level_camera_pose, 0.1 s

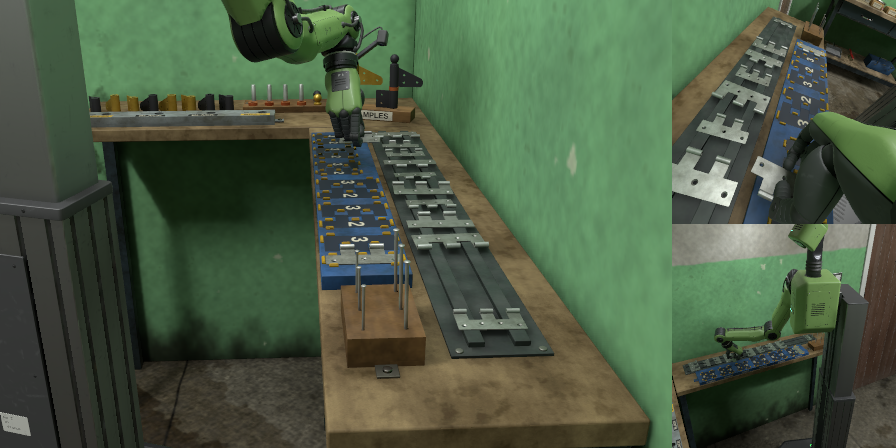R 44 348 1284, 21 96 17, -13 20 -97, 6, tips 17 31 107, 18 61 108, 6 43 68, -10 41 59. Base. Camera 406, 0 37 93, 100 0 0
R511587571521596517487520403006t500500500i500500500m500500500r500500500 B500500500

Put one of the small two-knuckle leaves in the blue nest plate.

R511587571521596517487520403003t500502499i500496498 B534501554
